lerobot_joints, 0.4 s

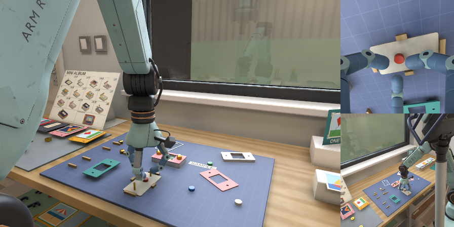R joints -31 14 117 -10 39 -116, 341 209 28, 0 -1 -100, -89 45 0, 25, tips 0 -21 132, 18 10 132, -18 10 132. Torso joints 152. Base. Camera 6 -218 338, 69 68 -26, 70 -71 0
{"j1.pos": -30.7, "j2.pos": 14.2, "j3.pos": 117.2, "j4.pos": -9.7, "j5.pos": 39.4, "j6.pos": -115.7, "grip.pos": 18, "thumb_x.pos": 0.0, "thumb_y.pos": -20.8, "thumb_z.pos": 132.2, "index_x.pos": 18.1, "index_y.pos": 10.2, "index_z.pos": 132.3, "middle_x.pos": -17.8, "middle_y.pos": 10.2, "middle_z.pos": 132.2, "t1.pos": 152.4, "forward.pos": 0.0, "left.pos": 0.0, "turn_left.pos": 0.0}

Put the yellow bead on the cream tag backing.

{"j1.pos": -34.1, "j2.pos": 18.0, "j3.pos": 105.0, "j4.pos": -9.0, "j5.pos": 48.1, "j6.pos": -100.6, "grip.pos": 18, "thumb_x.pos": 0.0, "thumb_y.pos": -20.9, "thumb_z.pos": 132.3, "index_x.pos": 17.9, "index_y.pos": 10.1, "index_z.pos": 132.2, "middle_x.pos": -17.8, "middle_y.pos": 9.7, "middle_z.pos": 132.0, "t1.pos": 152.4, "forward.pos": 0.0, "left.pos": 0.0, "turn_left.pos": 0.0}
